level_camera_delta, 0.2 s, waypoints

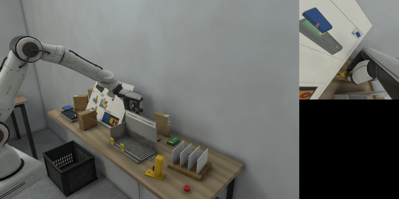R -98 545 1168, 12 98 -16, 94 -6 35, 0, tips 21 56 177, 23 76 179, 9 63 90, -14 60 80, -31 59 73. Base. Camera 643, -1 35 94, 100 3 0

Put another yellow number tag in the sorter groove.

R492481497499519501500t502513495i502485495m500501499r500502499l501500500
